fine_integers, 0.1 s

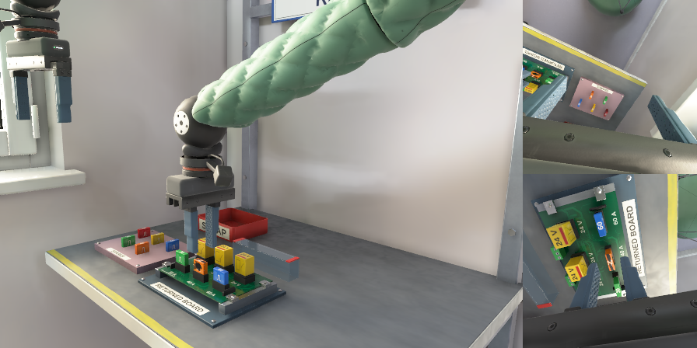R 564 -186 94, 0 0 -100, -97 23 0, 29. L 441 58 311, 0 0 -100, 0 100 0, 110. Camera 27 -640 342, 84 52 -18, 53 -85 1
56432,-18633,9450,-19462,24641,57,2899,44073,5802,31079,6,-31386,-30,11000

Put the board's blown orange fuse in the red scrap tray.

56575,-18425,8819,-19570,24554,79,2500,44012,5823,31105,17,-31390,-40,11000
